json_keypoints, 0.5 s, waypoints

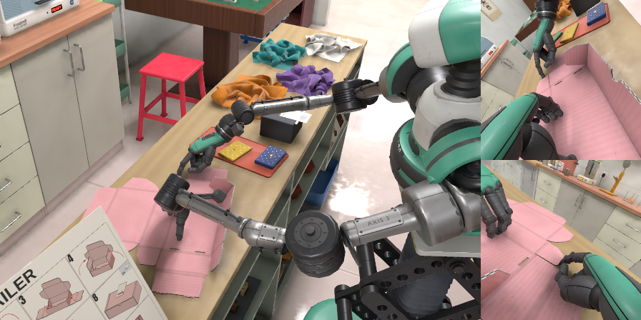R 587 -196 0, 1 32 -95, 99 15 6, 0, tips 33 78 95, 27 110 121, 5 40 64, -10 38 59, -22 37 55. L 602 22 17, 2 0 -100, -18 98 -1, 65, tips 13 -7 124, 20 -86 125, 4 -88 125, -12 -90 122, -27 -92 108. Base. Camera 410 885 873, 5 -80 -59, -99 -10 5
{"right": {"points": [585.7, -233.9, 113.6, 577.5, -197.1, -0.7, 597.2, -194.1, 0.6], "thumb": [32.8, 78.3, 95.0], "index": [26.9, 110.5, 121.0], "middle": [5.4, 40.3, 63.8], "ring": [-10.0, 37.8, 58.9], "little": [-22.3, 37.5, 54.7]}, "left": {"points": [599.3, 22.7, 136.7, 594.1, 63.9, 16.5, 609.0, -19.4, 17.0], "thumb": [13.4, -7.4, 123.7], "index": [20.1, -86.4, 125.1], "middle": [4.1, -87.6, 124.9], "ring": [-12.4, -90.0, 121.6], "little": [-27.3, -91.8, 108.3]}, "base": [0.0, 0.0, 0.000]}

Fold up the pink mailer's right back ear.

{"right": {"points": [575.7, -236.5, 110.7, 579.1, -177.7, 5.6, 598.7, -175.8, 9.2], "thumb": [33.3, 77.7, 95.4], "index": [33.7, 106.8, 122.2], "middle": [5.4, 40.7, 64.3], "ring": [-10.0, 37.6, 58.1], "little": [-21.4, 37.3, 55.2]}, "left": {"points": [598.9, 24.9, 116.4, 591.6, 70.2, -3.0, 607.1, -17.2, -4.2], "thumb": [15.0, -5.2, 124.1], "index": [21.2, -88.0, 125.9], "middle": [3.6, -88.9, 124.9], "ring": [-12.4, -89.9, 121.6], "little": [-27.3, -91.9, 108.5]}, "base": [-0.2, 0.0, 0.000]}
